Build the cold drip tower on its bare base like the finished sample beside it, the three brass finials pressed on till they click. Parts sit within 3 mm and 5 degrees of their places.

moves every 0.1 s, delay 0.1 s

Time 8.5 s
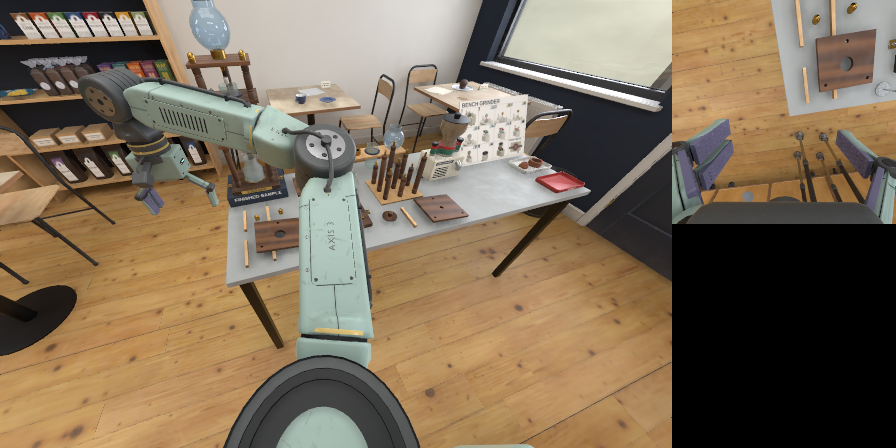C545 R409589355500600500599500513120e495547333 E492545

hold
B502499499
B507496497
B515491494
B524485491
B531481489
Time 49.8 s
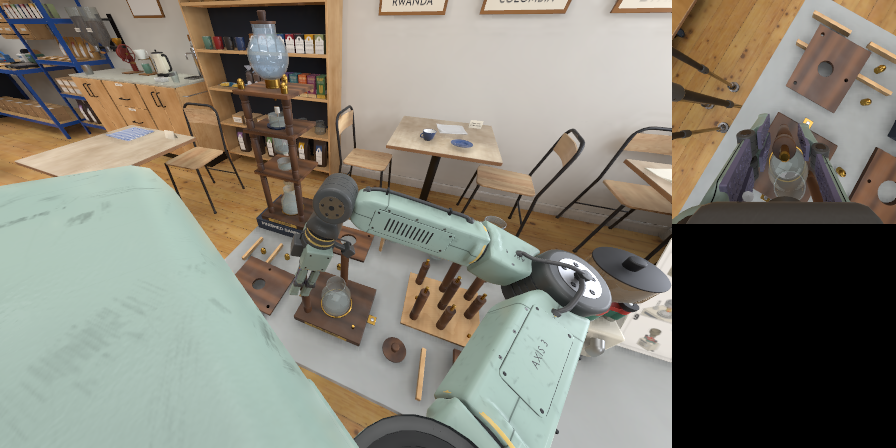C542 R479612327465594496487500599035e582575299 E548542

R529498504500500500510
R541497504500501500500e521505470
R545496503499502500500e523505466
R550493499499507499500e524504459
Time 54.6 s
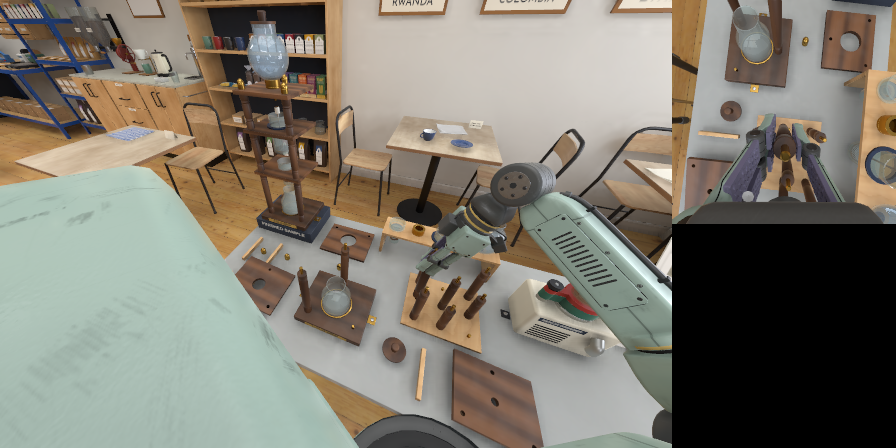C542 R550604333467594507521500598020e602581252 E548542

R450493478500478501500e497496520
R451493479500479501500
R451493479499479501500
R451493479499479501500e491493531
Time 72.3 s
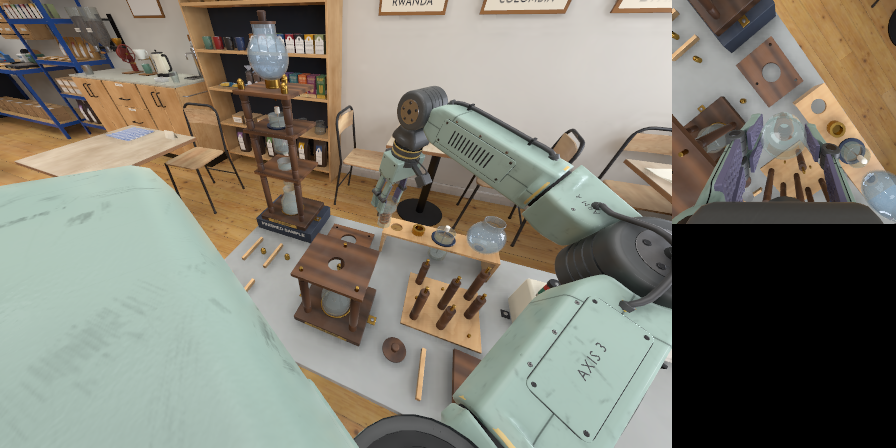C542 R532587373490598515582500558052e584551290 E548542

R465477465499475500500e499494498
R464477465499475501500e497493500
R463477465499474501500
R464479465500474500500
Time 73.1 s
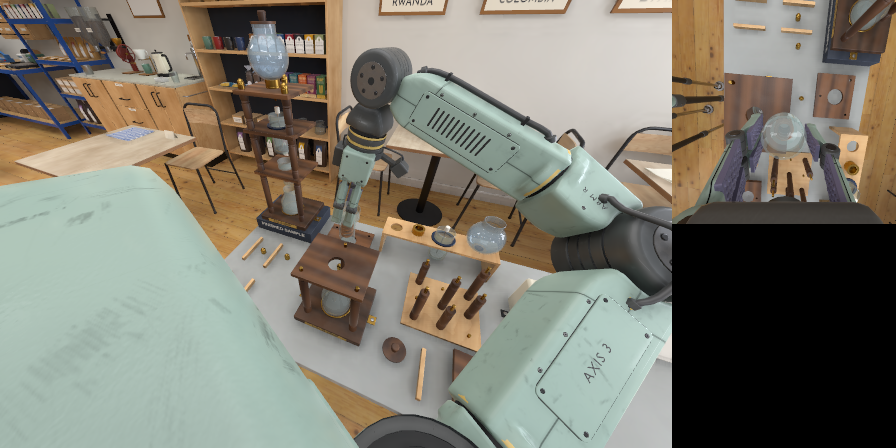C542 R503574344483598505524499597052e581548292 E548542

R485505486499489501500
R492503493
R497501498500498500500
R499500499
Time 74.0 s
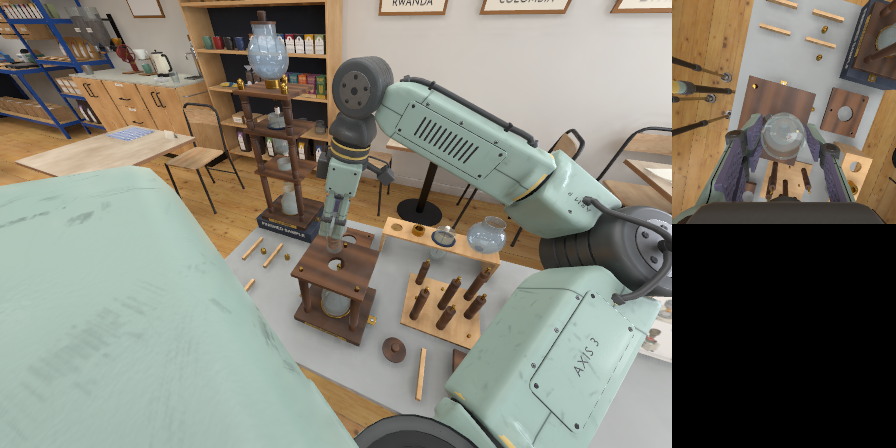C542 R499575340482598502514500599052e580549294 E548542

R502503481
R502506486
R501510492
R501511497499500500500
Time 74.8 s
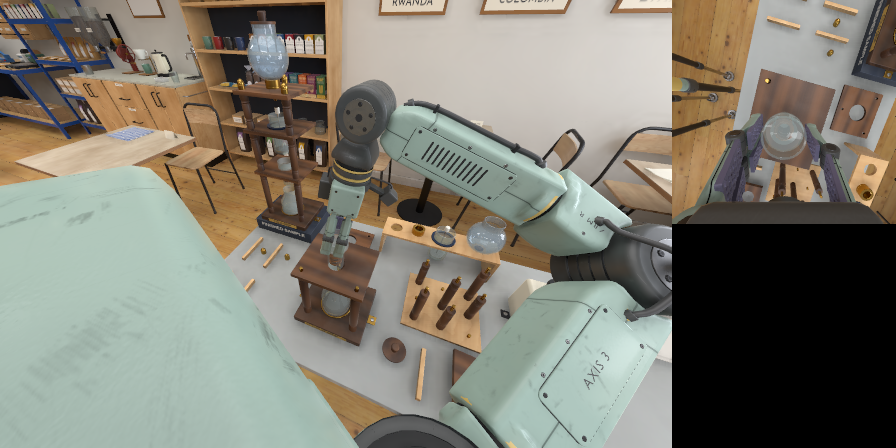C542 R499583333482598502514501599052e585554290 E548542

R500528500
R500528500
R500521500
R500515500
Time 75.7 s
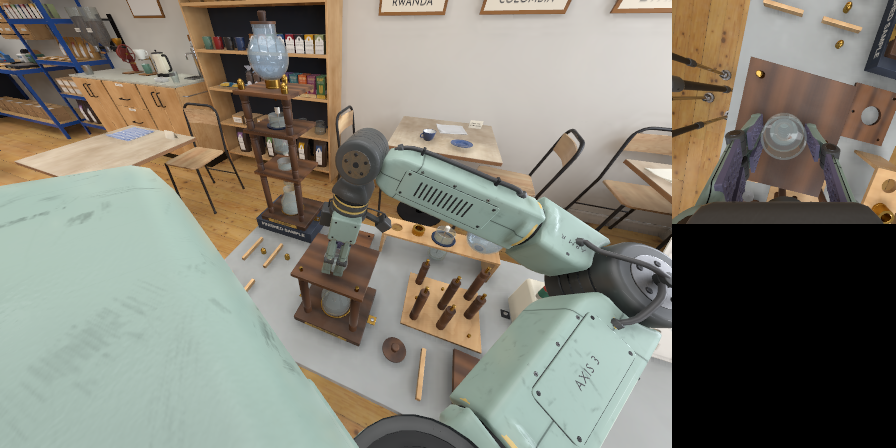C542 R499597332482598502514501599052e587561290 E548542

hold
hold
hold
hold
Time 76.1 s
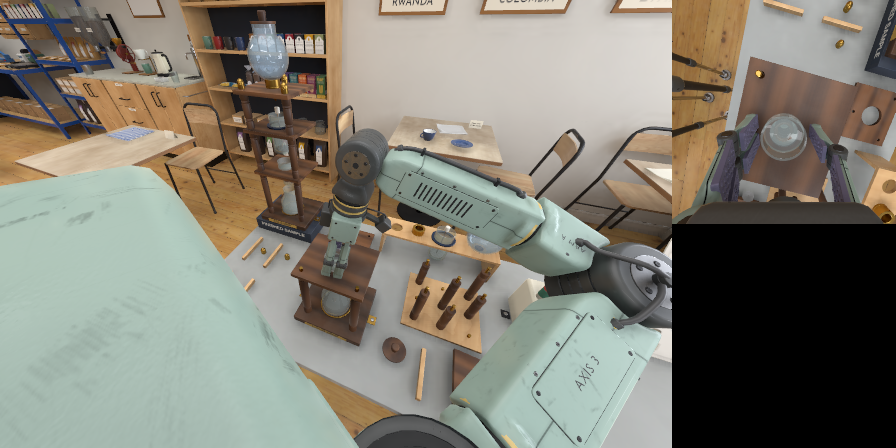C542 R499597332482598502514501599067e587561290 E548542

hold
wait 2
R500488500
R503477500500499500478e499487497
R516477497500497501500
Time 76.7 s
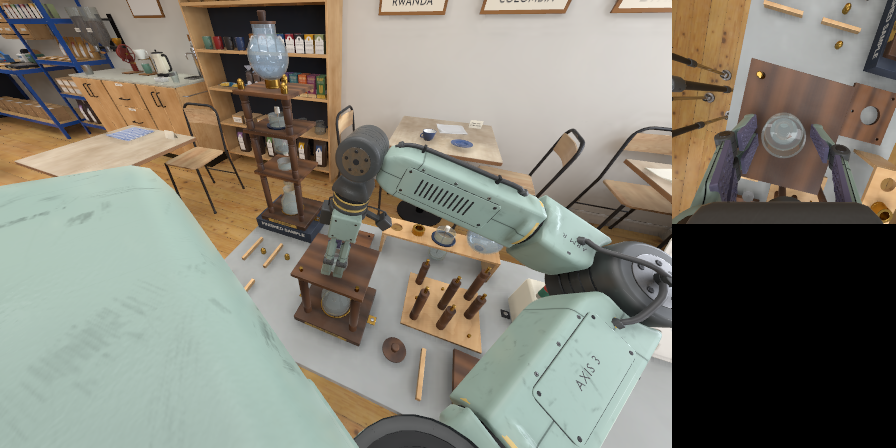C542 R499594332482598502514501599067e587561290 E548542

R533488495501496503500
R545500493500494504500
R549508492500493505500e524522458
R549513492500493505500e522516452
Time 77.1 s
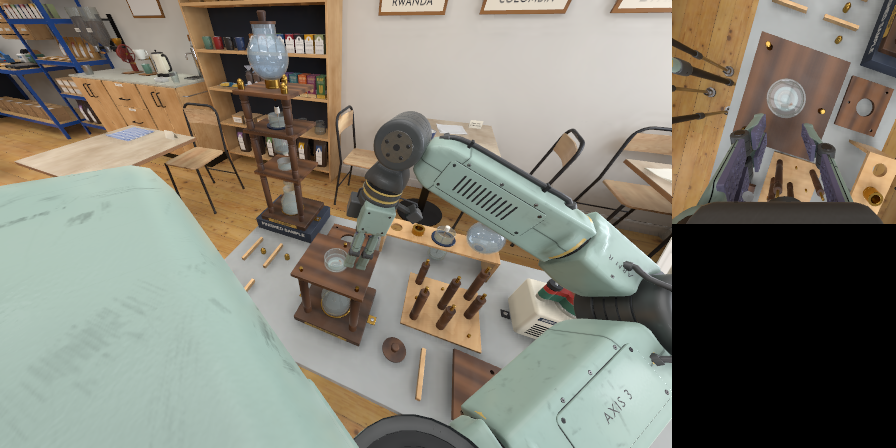C542 R515591330477597501505501600045e595566277 E548542

R550515492500493504500e519517453
R550517492500493504500e515513453
R547518493500493504500e511515459
R546520492500493504500e508511460
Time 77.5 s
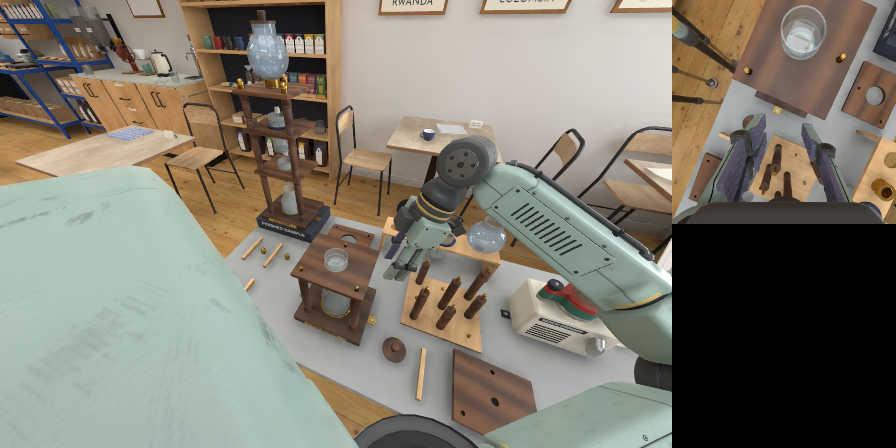C542 R536597327470596499496500600045e601572258 E548542

R544521493499494504500e505507466
R536518494499495503500e503505474
R526512496500496501500e502509484
R514507498
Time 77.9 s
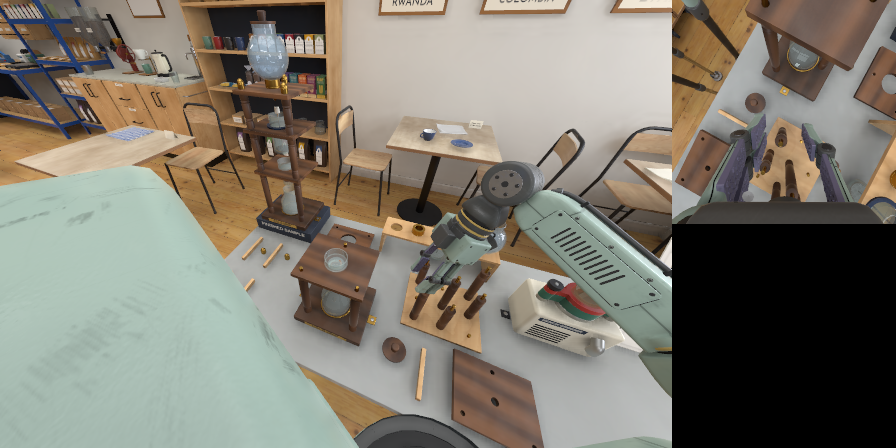C542 R551605324466594496488500599045e603576247 E548542

hold
R500501500500500500500
hold
hold
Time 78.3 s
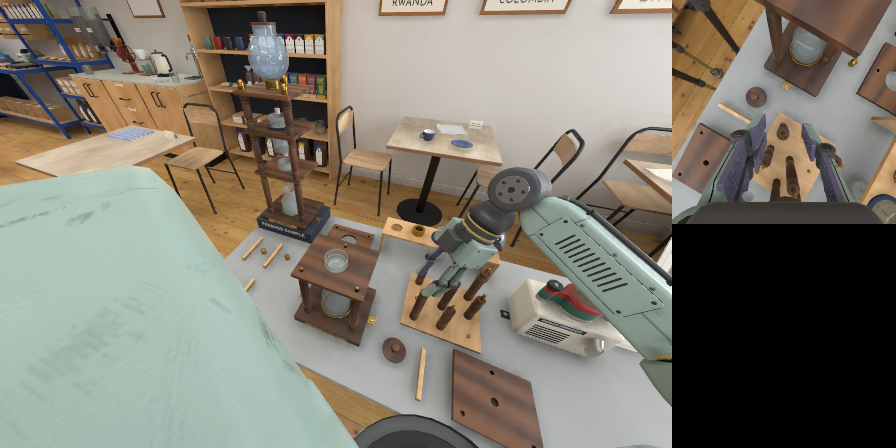C542 R552606324466594496487500599045e603578246 E548542

hold
R500509499500500500490
R501520499
R501529499
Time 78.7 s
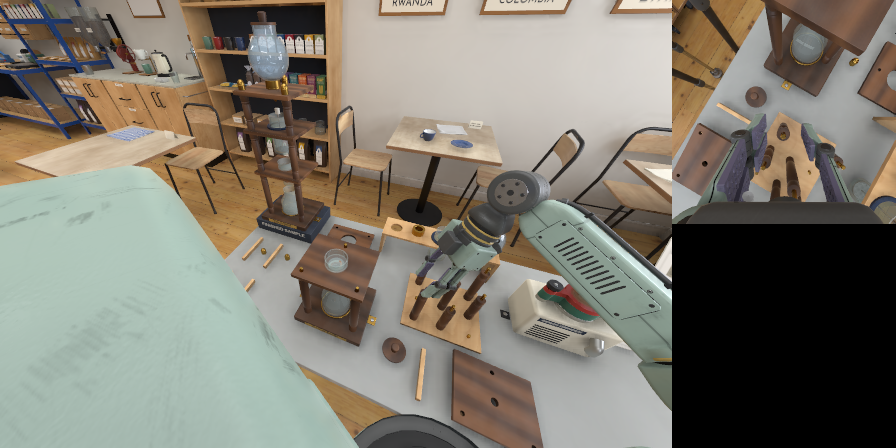C542 R552608324466594496487500599042e603578246 E548542

R500531500e500516494
R499531500e499515496
R500528500e499513496
R501521500
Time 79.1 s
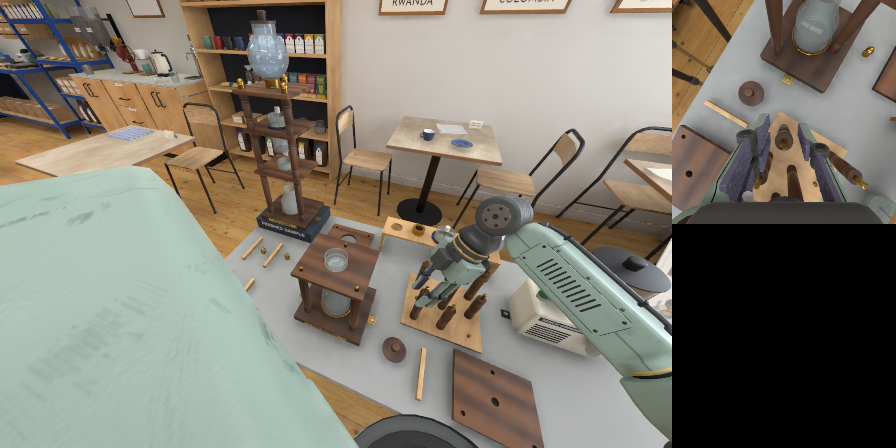C542 R552622324465594495487500599035e603587244 E548542

R501515500500500499478
R500507500
R499504500
hold
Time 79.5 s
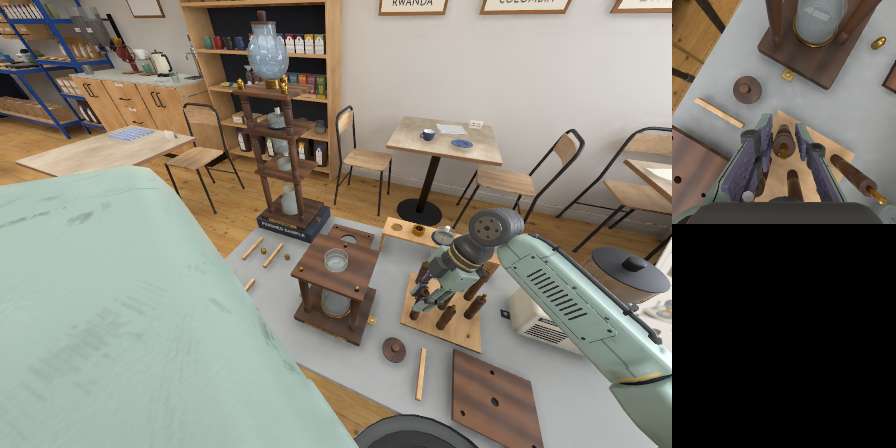C542 R552626324466594495487500599021e602589243 E548542

hold
hold
R500494500
R499487501
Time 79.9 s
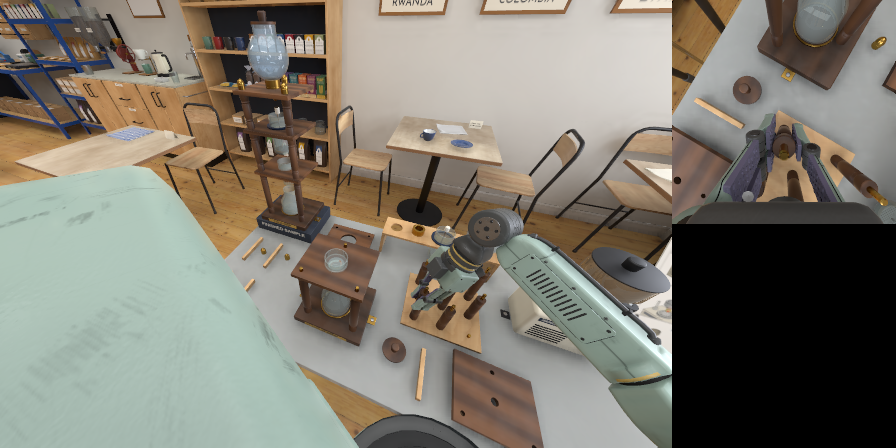C542 R552626323466594495487500599020e602588243 E548542

R495477505501501500500
R490471510502502499500e501481512
R482466517503504499500e500477520
R475464522504505498500e498475527
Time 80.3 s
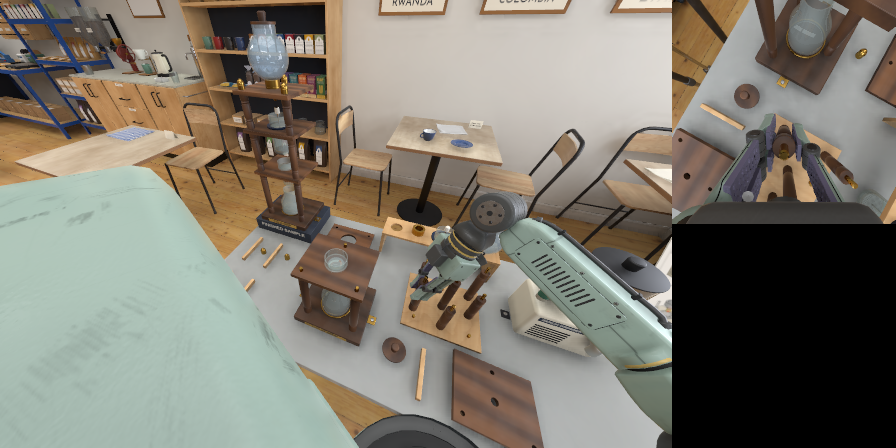C542 R548614327467595499490498599020e603581248 E548542

R472462524504505498500e496474531
R472461525504505498500e494470531
R473462524503506498500e492469530
R473461523503506498500e489467530
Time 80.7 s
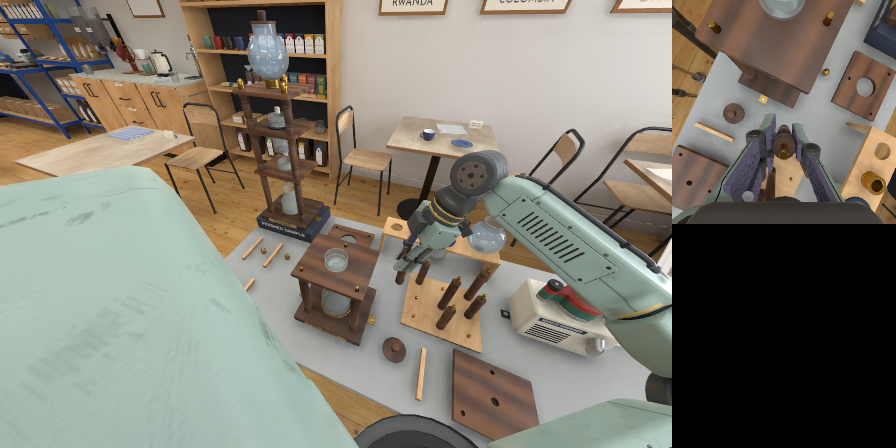C542 R538600336470595505496494600020e601572258 E548542

R472461522503505499500e487468529
R470461521502505500500e485469528
R467461517501505501500e483471528
R465464511500505502500e483474524
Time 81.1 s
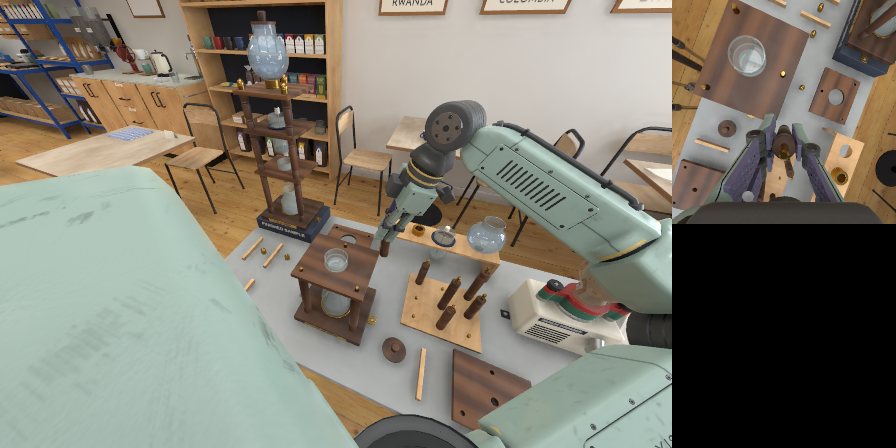C542 R526584345473596510504491600020e596559271 E548542

R461466504498505504500e482475522
R459468500495505505500e481477522
R465474498495504504500e483482519
R473481497495503503500e487487514
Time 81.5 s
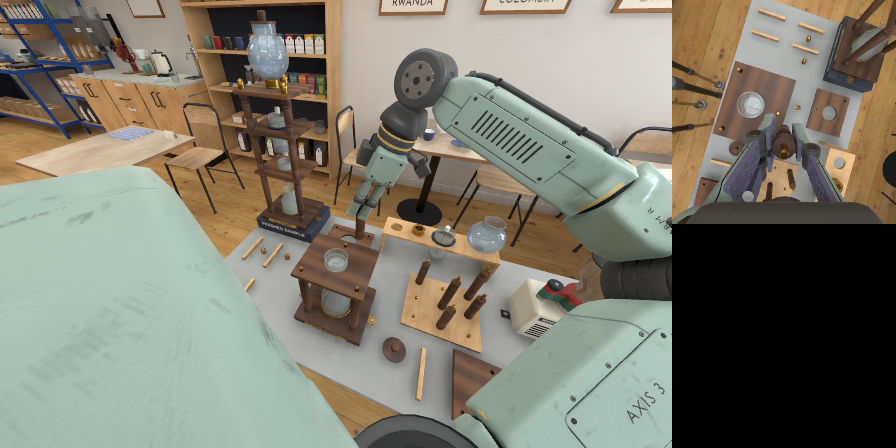C542 R510570347469595507511496599020e588548281 E548542

R484489497497501503500e492493508
R492495499
R497499500499500501500
hold
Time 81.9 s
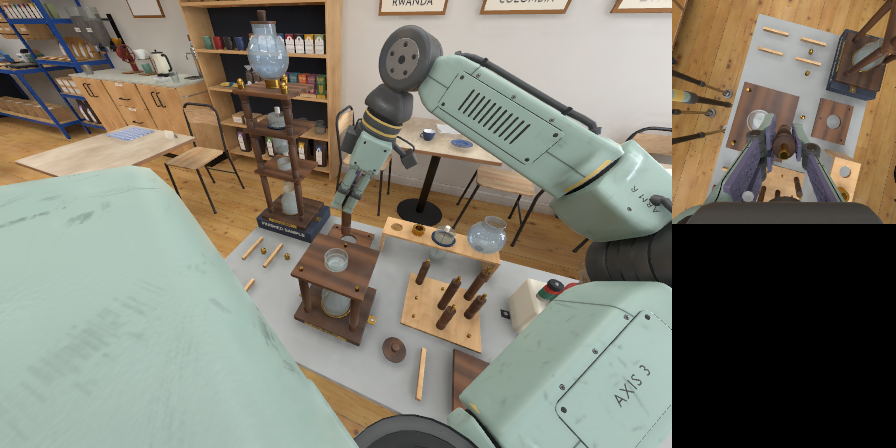C542 R504566346466594505513500599020e584544285 E548542

R500500500
hold
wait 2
R501506500
R501512500
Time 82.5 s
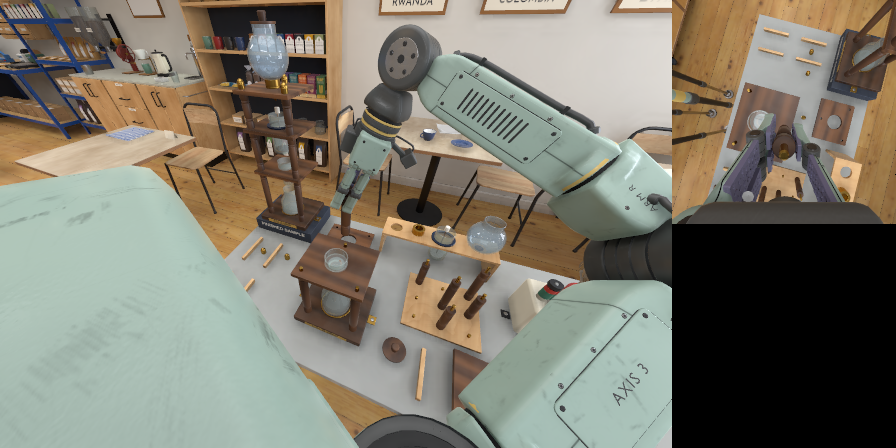C542 R504567346466594504513500599020e584544285 E548542

R501518500
R500519500
R500517500
R500514500e503503497
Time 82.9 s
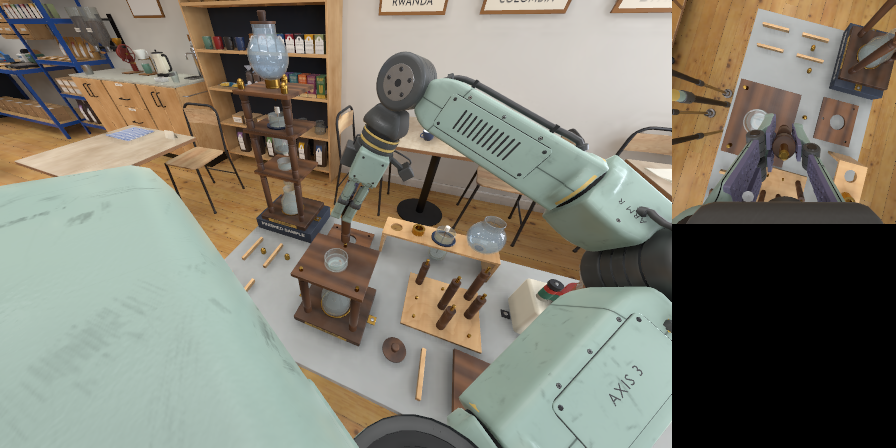C542 R504574346466594504513501599020e586549285 E548542

R500511500e503502497
R500509500
R500506500
hold
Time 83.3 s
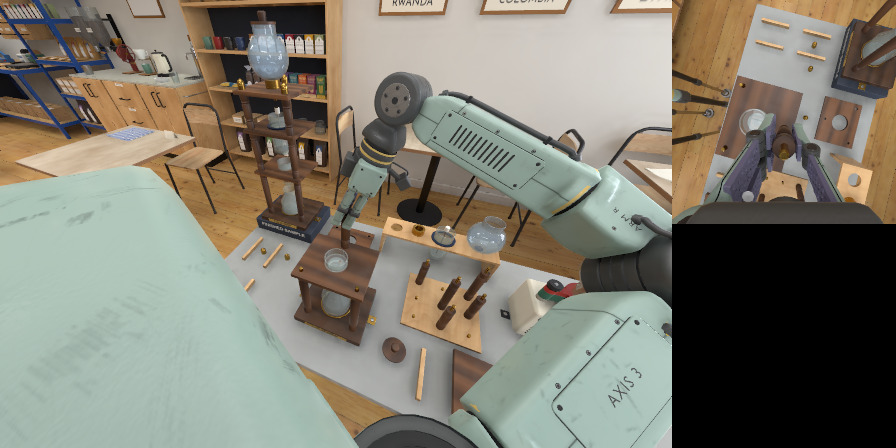C542 R504578346466594504513501599020e587550284 E548542

hold
R500501500500500500516
hold
hold
hold
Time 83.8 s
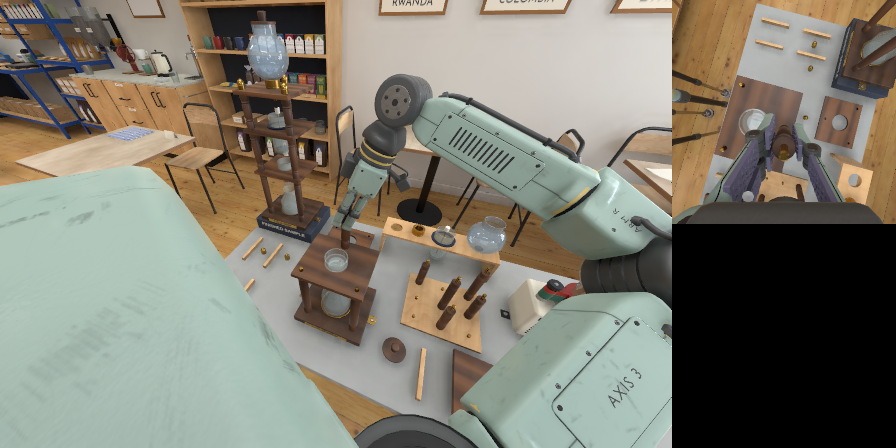C542 R504578346466594504513500599028e587550284 E548542

hold
hold
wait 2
R513499498
R527498497500500500509
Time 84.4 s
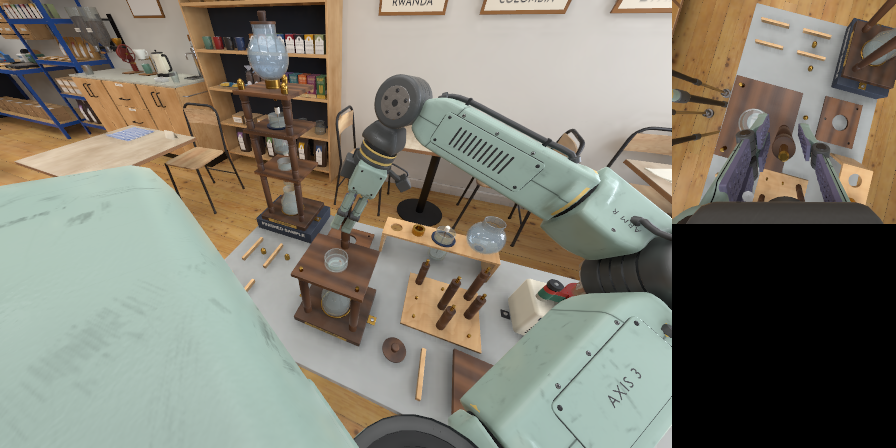C542 R504578346466594504513500599036e587550284 E548542

R540499495500501500500
R544501494500502500500e516509472
R546510492500506500500e518511465
R546518490500510500500e518515462
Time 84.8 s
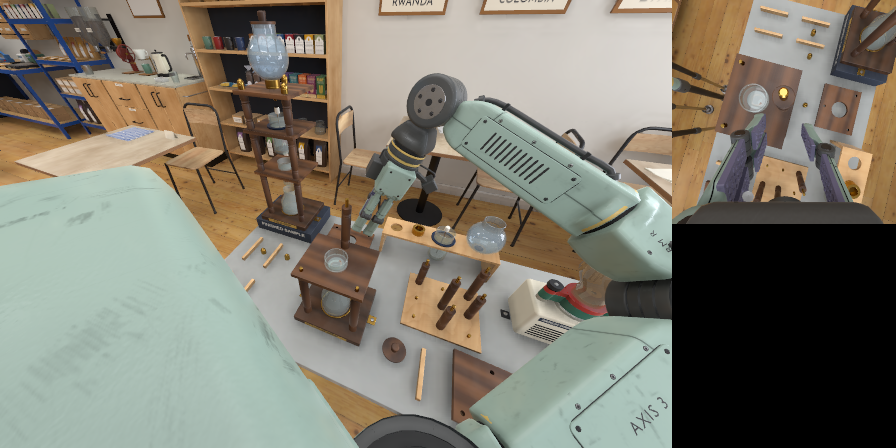C542 R518578344466594505515500599045e593554276 E548542

R548524489500513500500e517519459
R548524489500513499500e514518460
R548524489500513499500e511517461
R547524490500513499500e509517462
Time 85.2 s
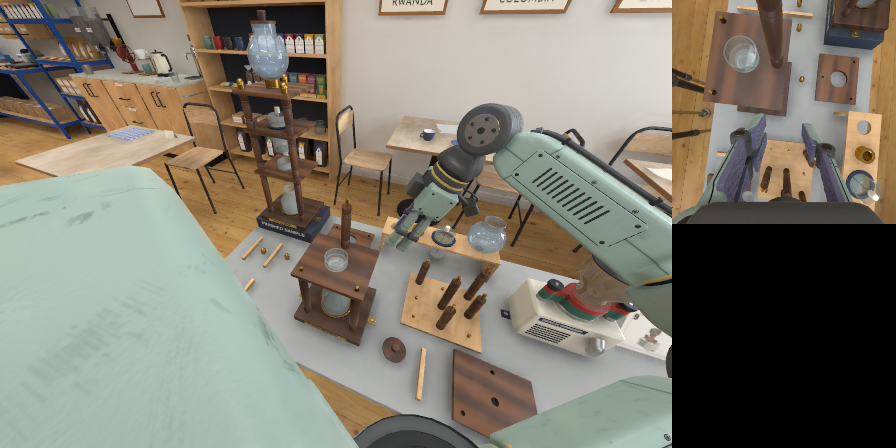C542 R538587340467594511530500595045e599561259 E548542

R547525490500513500500e506517464
R546524490500513500500e504516465
R547524489499513500500e503516466
R546523489499513499500e501514470
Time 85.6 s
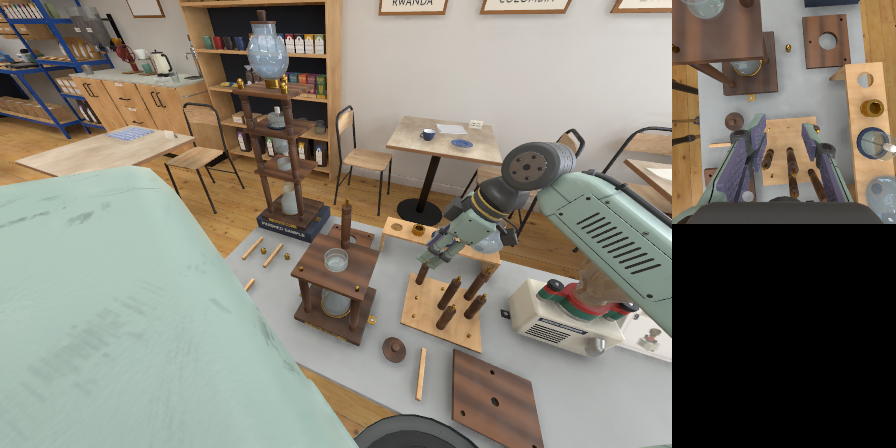C542 R559598335470594517550500587045e603570240 E548542

R538519491500510499500e500513476
R528515493500508499500e499508483
R514507497
hold
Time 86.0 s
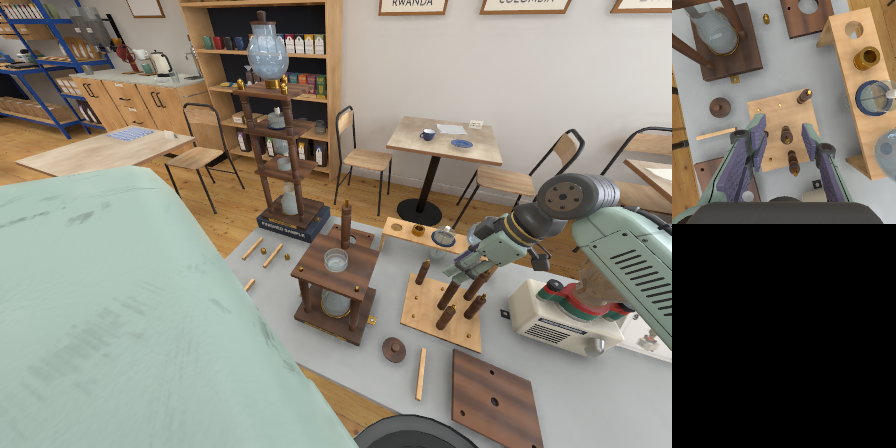C542 R574605331473594521561500579045e602574233 E548542

hold
hold
hold
R500510501500500500490
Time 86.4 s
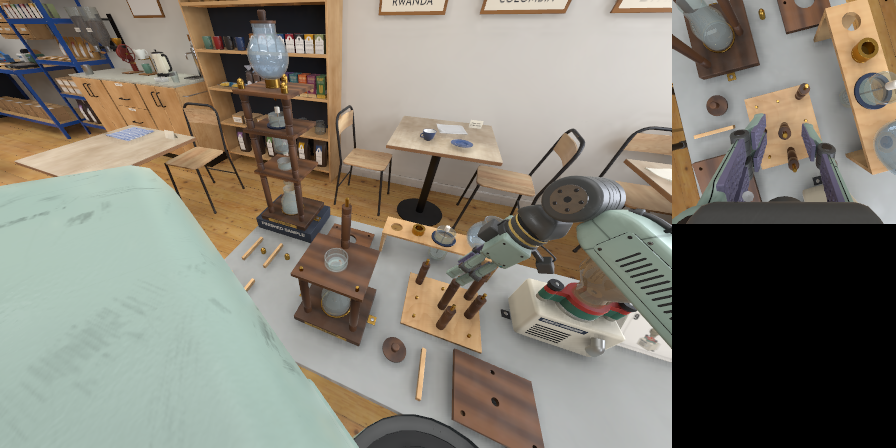C542 R574605331473594521561500579045e602574233 E548542

R501520502
R501529501
R500531500e499515495
R500530500e499514495
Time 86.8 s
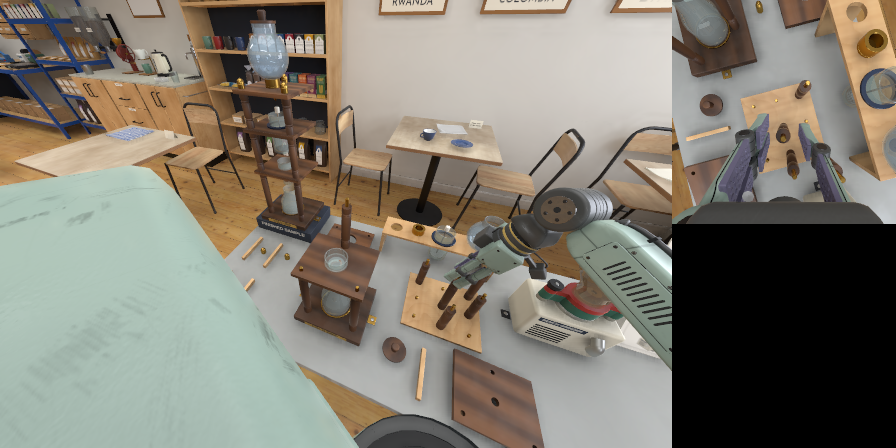C542 R574614332473594521561500579035e602580232 E548542

R500528500e499514497
R500523500e499512497
R500514500500500500478
R500508500
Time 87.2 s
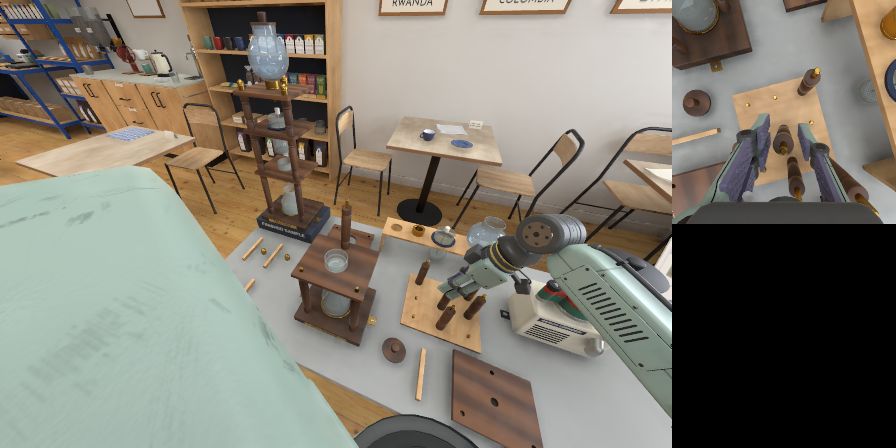C542 R574625332473594521561500579035e602585231 E548542

R500504500
hold
hold
hold
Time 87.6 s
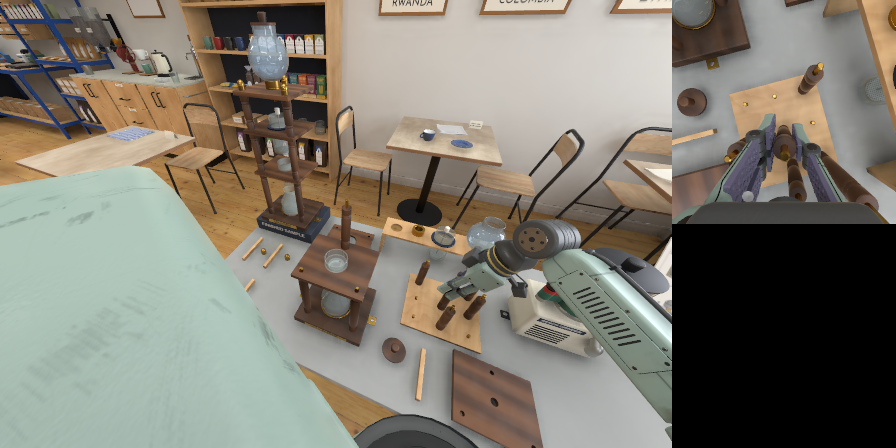C542 R574627332473594521561500579021e602586231 E548542

R500493500
R499485500
R492475500500498500504
R482469499500495500500e502482508
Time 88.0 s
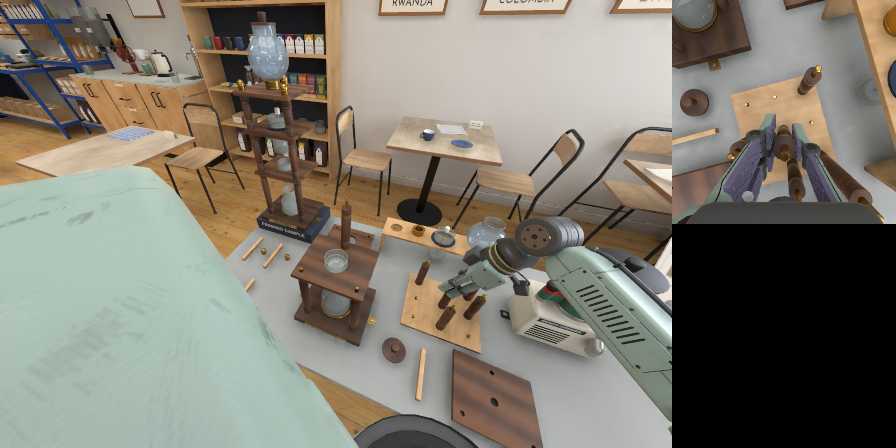C542 R574623332473594521561500579020e602583232 E548542

R472464499500491500500e502479512
R464461498500488500500e501479518
R461460498500487501500e500478521
R460462498500488501500e499478522
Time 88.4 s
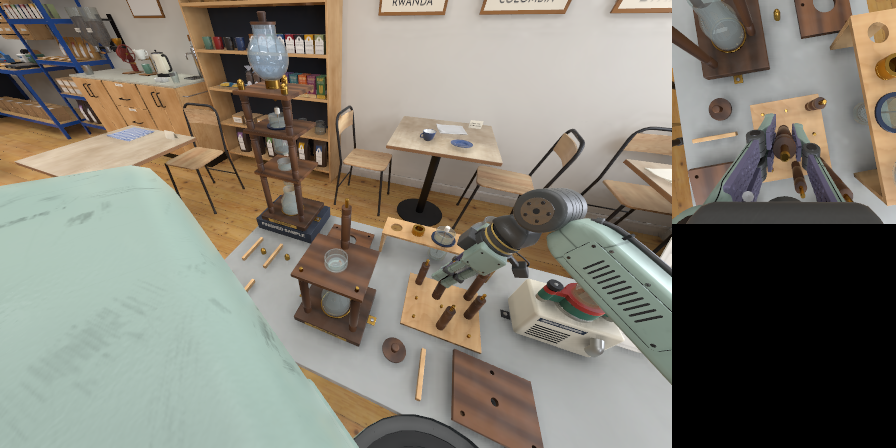C542 R564609331471594518552500585020e603576236 E548542

R461461499500488501500
R460461499500487500500
R460461498500487500500
R461462498500488501500e493475528
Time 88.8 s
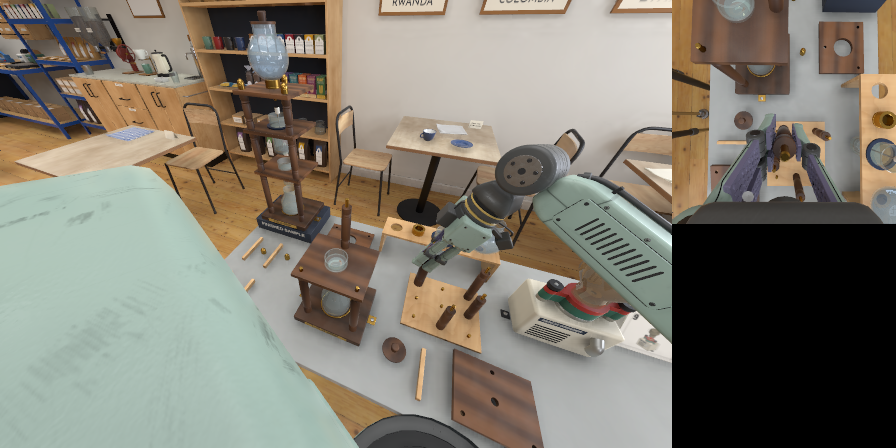C542 R548593331468594512536500593020e602567246 E548542

R459461498500487501500e491474529
R459464499500487501500e489475531
R455471498500486501500e487479535
R450477498500484501500e485481538
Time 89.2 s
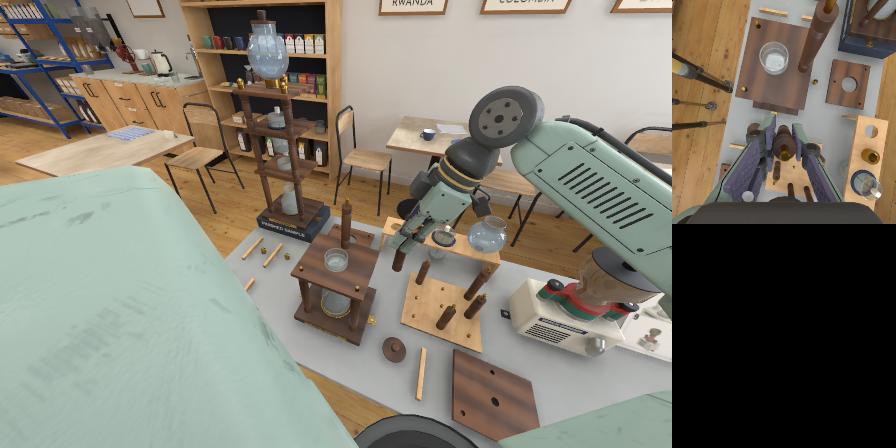C542 R529576330466594506516500599020e597554262 E548542

R448484497500483500500e483484539
R447487498500483500500e480486541
R445491498500483501500e477487542
R445494498500483501500e474488541
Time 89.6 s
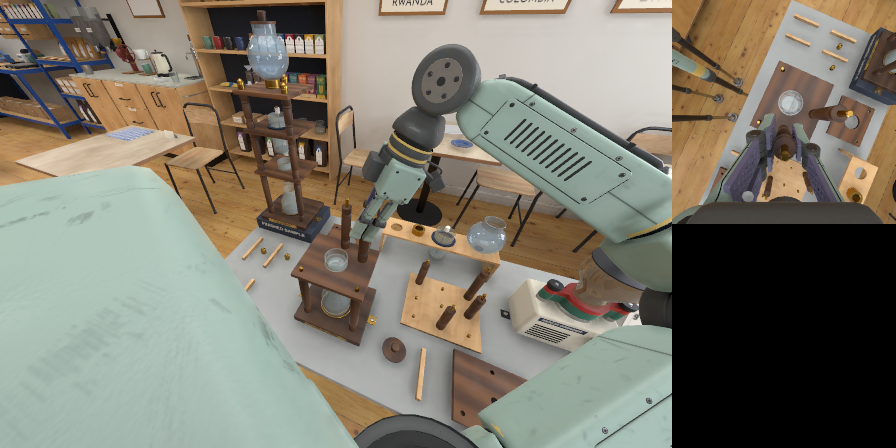C542 R507569329466594497492500600020e589547279 E548542

R446495497500483501500e471489541
R448495497500484500500e468490540
R458496498500487500500
R471498499500491501500e480503526
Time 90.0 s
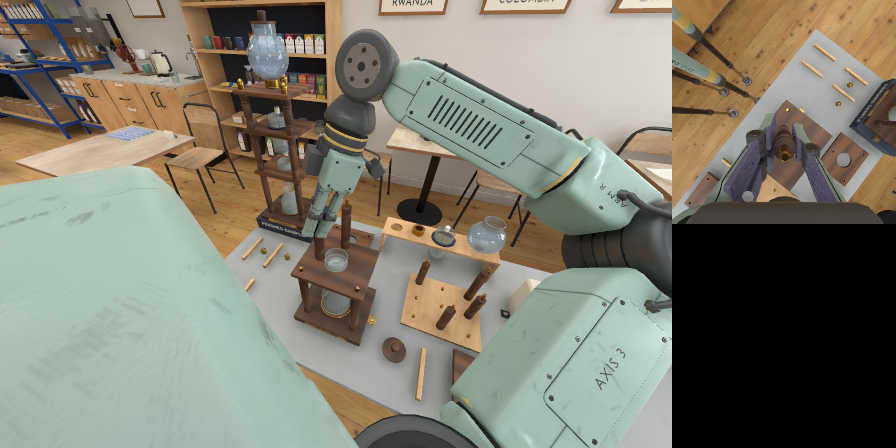C542 R485567328468594489469501595020e576543295 E548542

R484499500500495501500e488510520
R493500500500498501500e494511513
R498500500e498507506
hold
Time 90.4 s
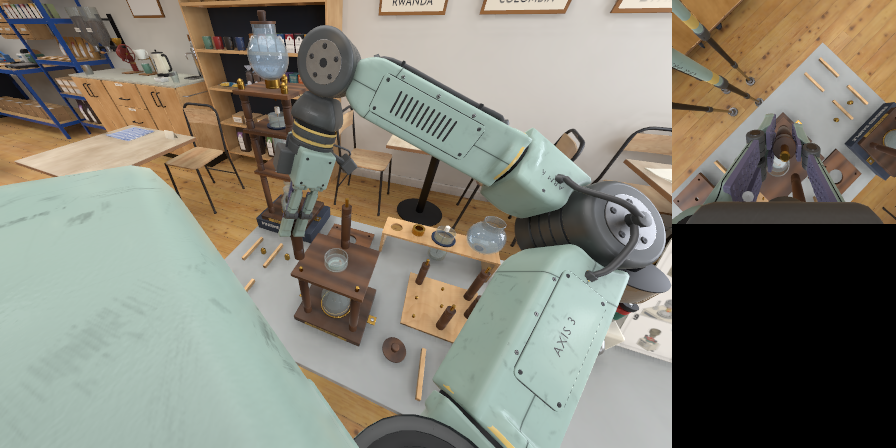C542 R479566328468594487462500593020e573546301 E548542

hold
R500500500
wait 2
R501506499
R501512498
R501517499
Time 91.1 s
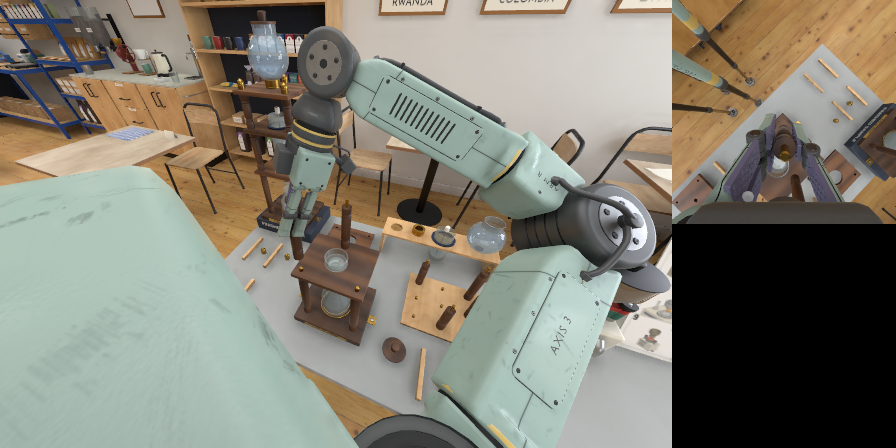C542 R479567328468594487463500593020e573547301 E548542

R500518500
R500517500
R500513500e503505499
R500511500e502502498
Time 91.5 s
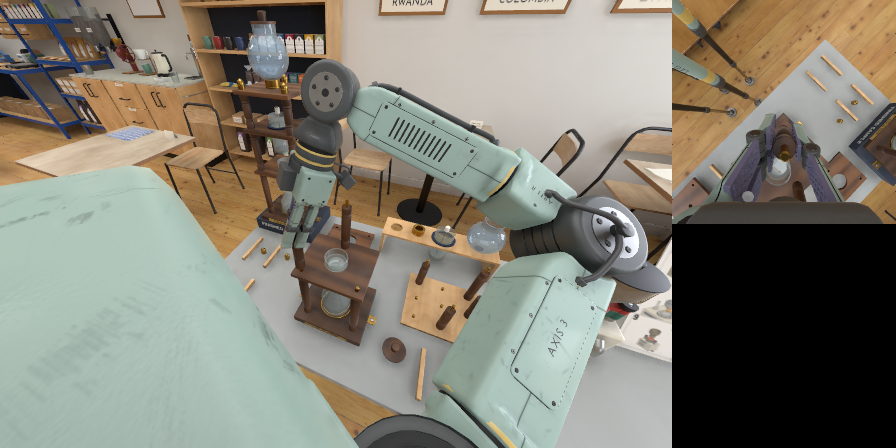C542 R479575327468594487463500593020e575552301 E548542

R500510500
hold
R500502500
hold
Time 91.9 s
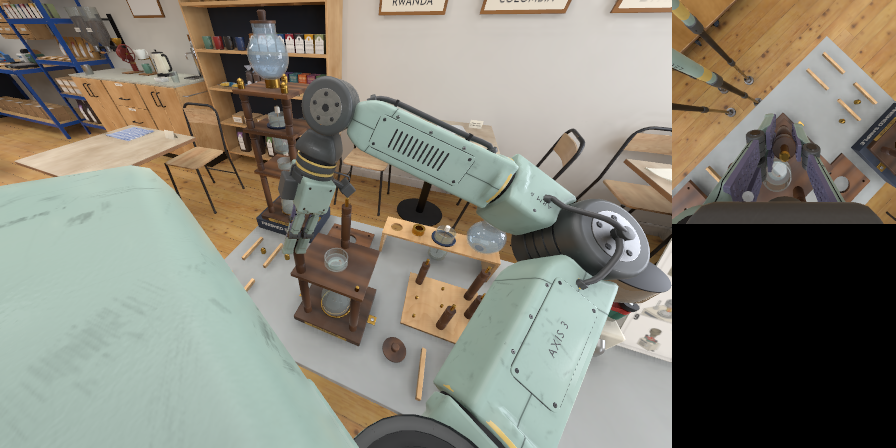C542 R479578327468594487463500593020e576552300 E548542

hold
hold
hold
R500501500500499500515
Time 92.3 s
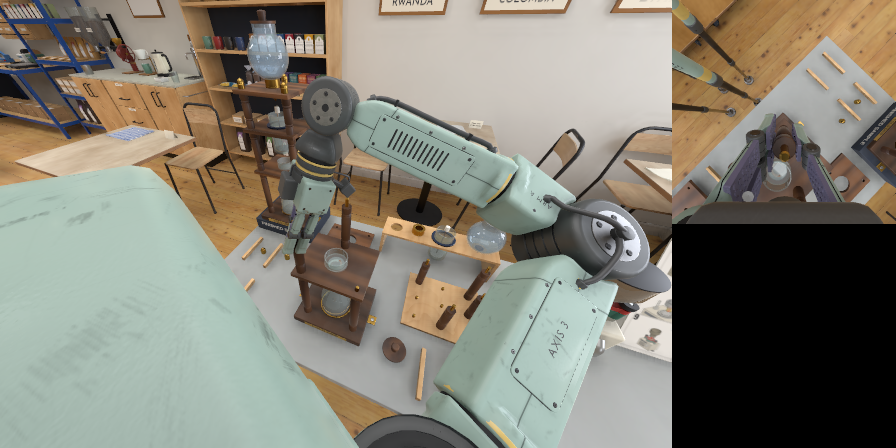C542 R479578327468594487463500593020e576552301 E548542

hold
R500501500500500500500
hold
hold
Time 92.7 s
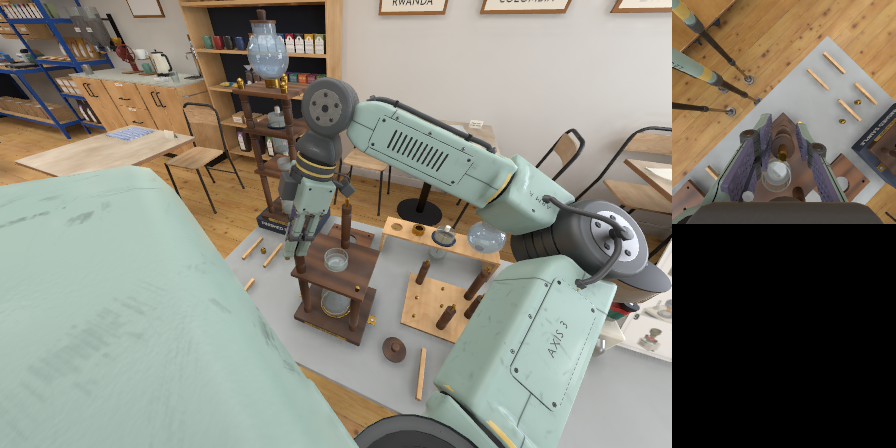C542 R479578327468594487462500593035e576552301 E548542

hold
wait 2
R511493505
R523486509500500500511
R535482512500502500500e514499484
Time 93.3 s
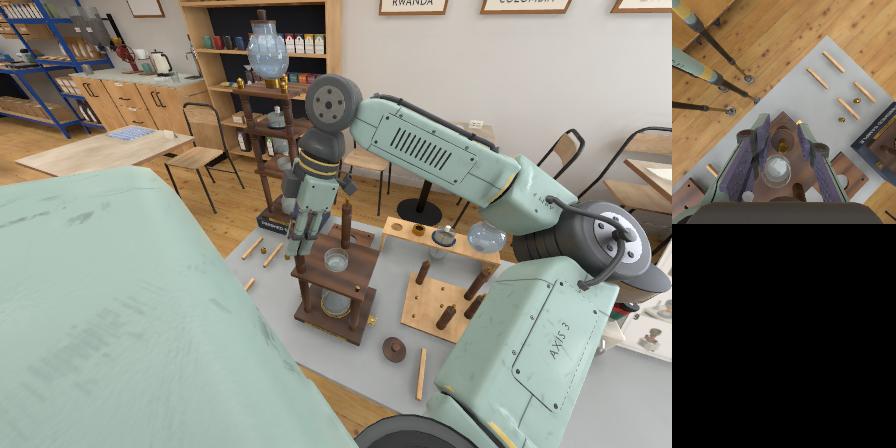C542 R482576328468594487462500593035e576552300 E548542

R541485510500506500500e518499478
R547497502500516500500e528504464
R551509494500524500500e536511450
R553517489500529499500e537512440
